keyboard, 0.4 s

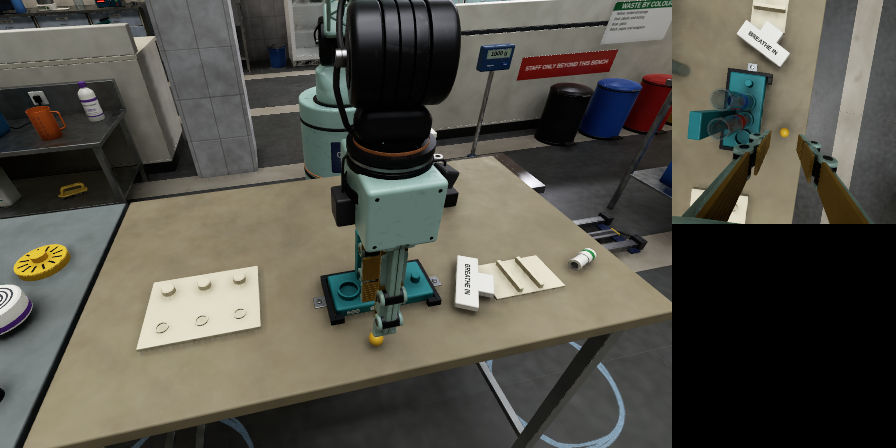R 52 413 335, 0 100 1, 21 1 -98, 52. Base. Camera 1369, -2 61 79, 100 2 0

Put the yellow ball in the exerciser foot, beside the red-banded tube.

> f2
